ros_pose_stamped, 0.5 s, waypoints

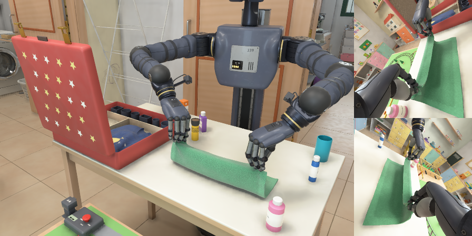R 642 -90 107, 5 7 -100, 59 80 8, 0, tips 15 41 125, 21 54 126, 2 50 126, -12 47 122, -27 49 109. L 708 166 108, 4 -7 -100, -43 90 -8, 0, tips 14 -39 125, 21 -52 126, 7 -53 126, -13 -47 121, -28 -49 110. Base. Camera 1435 230 533, -85 -36 -38, -39 92 0
right_pose: {position: {x: 0.6416, y: -0.0903, z: 0.1069}, orientation: {x: 0.314, y: 0.948, z: 0.040, w: 0.012}}
right_gripper: {position: 0.0000}
right_thumb: {thumb_x: 0.0149, thumb_y: 0.0409, thumb_z: 0.1247}
right_index: {index_x: 0.0213, index_y: 0.0536, index_z: 0.1264}
right_middle: {middle_x: 0.0020, middle_y: 0.0502, middle_z: 0.1262}
right_ring: {ring_x: -0.0123, ring_y: 0.0470, ring_z: 0.1215}
right_little: {little_x: -0.0273, little_y: 0.0492, little_z: 0.1090}
left_pose: {position: {x: 0.7078, y: 0.1662, z: 0.1079}, orientation: {x: -0.222, y: 0.974, z: -0.040, w: 0.009}}
left_gripper: {position: 0.0000}
left_thumb: {thumb_x: 0.0139, thumb_y: -0.0385, thumb_z: 0.1247}
left_index: {index_x: 0.0210, index_y: -0.0520, index_z: 0.1261}
left_middle: {middle_x: 0.0069, middle_y: -0.0532, middle_z: 0.1264}
left_ring: {ring_x: -0.0126, ring_y: -0.0469, ring_z: 0.1211}
left_little: {little_x: -0.0277, little_y: -0.0492, little_z: 0.1096}
base: {forward: 0.0000, left: 0.0000, turn_left: 0.000}

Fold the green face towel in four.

right_pose: {position: {x: 0.6102, y: -0.0816, z: 0.0889}, orientation: {x: 0.314, y: 0.949, z: 0.040, w: 0.012}}
right_thumb: {thumb_x: 0.0206, thumb_y: 0.0801, thumb_z: 0.1017}
right_index: {index_x: 0.0187, index_y: 0.0306, index_z: 0.1147}
right_middle: {middle_x: 0.0048, middle_y: 0.0381, middle_z: 0.1189}
right_ring: {ring_x: -0.0123, ring_y: 0.0479, ring_z: 0.1216}
right_little: {little_x: -0.0271, little_y: 0.0500, little_z: 0.1089}
left_pose: {position: {x: 0.6767, y: 0.1752, z: 0.0885}, orientation: {x: -0.222, y: 0.974, z: -0.040, w: 0.009}}
left_thumb: {thumb_x: 0.0205, thumb_y: -0.0781, thumb_z: 0.1024}
left_index: {index_x: 0.0189, index_y: -0.0277, index_z: 0.1143}
left_middle: {middle_x: 0.0052, middle_y: -0.0398, middle_z: 0.1194}
left_ring: {ring_x: -0.0127, ring_y: -0.0469, ring_z: 0.1211}
left_little: {little_x: -0.0276, little_y: -0.0492, little_z: 0.1095}
